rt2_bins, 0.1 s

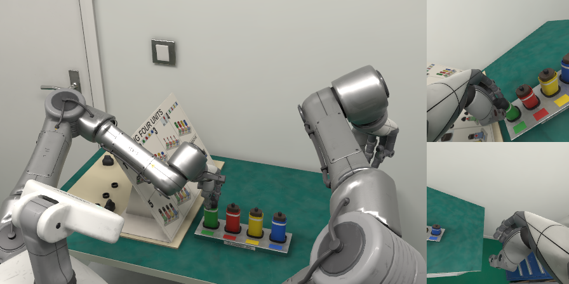R 624 -249 411, 0 0 -100, 100 0 0, 39, tips 14 23 134, 25 78 135, 6 78 135, -11 43 72. L 623 177 108, 4 -1 -100, -91 -41 -3, 24, tips 15 -31 134, 26 -71 136, 7 -71 135, -12 -47 60. Base. Camera -204 -595 959, 64 59 -50, 68 -73 0

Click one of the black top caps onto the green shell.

0 128 128 128 128 128 128 159 128 128 128 128 128 128 128 128 128 128 128 128 128 128 128 128 128 128 196 128 129 127 128 128 128 128 128 128 128 128 128 128 128 128
